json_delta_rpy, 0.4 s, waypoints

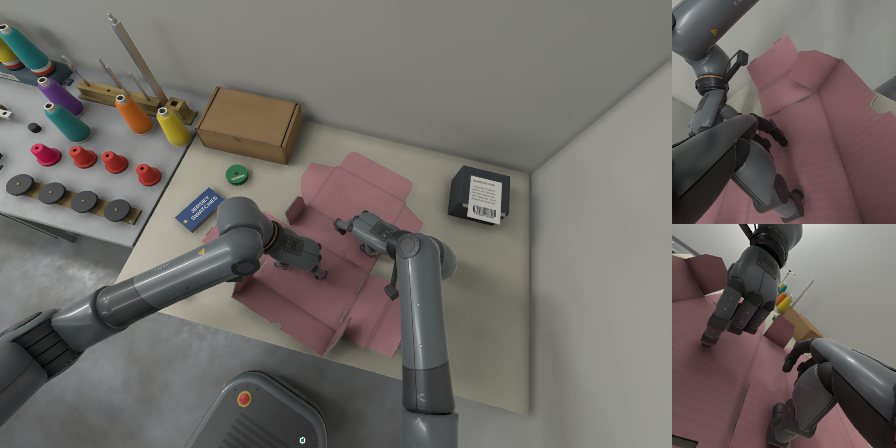R 660 40 19, 6 30 -95, 19 93 31, 28, tips 17 15 108, 27 76 109, 6 44 75, -13 40 67. L 535 102 16, 1 1 -100, -36 93 0, 42, tips 17 -6 120, 27 -86 121, 6 -44 75, -13 -40 67. Base. Camera 410 -21 695, 35 16 -92, 51 -86 5

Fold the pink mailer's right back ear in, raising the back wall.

{"right": {"position": {"x": 4.4, "y": -12.4, "z": 18.0}, "rotation": {"roll": -2.6, "pitch": 0.4, "yaw": -0.1}, "grip": 0.22, "thumb": {"thumb_x": 0.0, "thumb_y": 5.0, "thumb_z": 0.0}, "index": {"index_x": 0.0, "index_y": -5.0, "index_z": 0.0}, "middle": {"middle_x": 0.0, "middle_y": 0.1, "middle_z": -0.8}, "ring": {"ring_x": 0.0, "ring_y": 0.0, "ring_z": 0.1}}, "left": {"position": {"x": -2.0, "y": 0.9, "z": -18.2}, "rotation": {"roll": 1.0, "pitch": 0.8, "yaw": -0.3}, "grip": 0.54, "thumb": {"thumb_x": -1.2, "thumb_y": 3.2, "thumb_z": 0.6}, "index": {"index_x": 1.0, "index_y": -12.8, "index_z": 0.0}, "middle": {"middle_x": 0.0, "middle_y": 0.0, "middle_z": -0.5}, "ring": {"ring_x": -0.2, "ring_y": 0.1, "ring_z": -0.6}}}
